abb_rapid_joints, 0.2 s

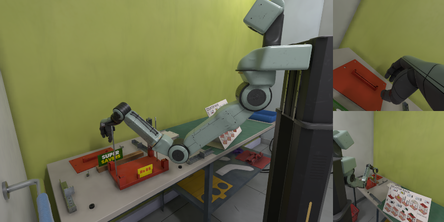R joints 1 43 88 -29 -84 24, 822 -105 145, 20 -20 -96, 79 -55 28, 37, tips 20 28 149, 30 84 150, 8 84 150, -13 49 80. Torso joints 498. Base. Camera 287 761 528, 19 -95 -24, -98 -19 -2
MoveAbsJ [0.8,42.6,87.9,-28.8,-84.2,24.0], vmax, fine, tool0;
g_MoveTo 36.7;
Set_thumb [19.6,28.2,148.7];
Set_index [30.3,84.0,150.1];
Set_middle [8.4,83.9,149.9];
Set_ring [-13.3,48.6,79.7];
Set_torso [498.2];
Set_base [0.0,0.0,0.0];

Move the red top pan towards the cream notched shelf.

MoveAbsJ [0.8,43.3,88.1,-28.8,-85.0,23.5], vmax, fine, tool0;
g_MoveTo 36.9;
Set_thumb [20.0,27.4,148.8];
Set_middle [8.4,83.3,149.9];
Set_ring [-13.3,48.6,79.9];
Set_torso [478.9];
Set_base [-0.1,0.0,0.0];
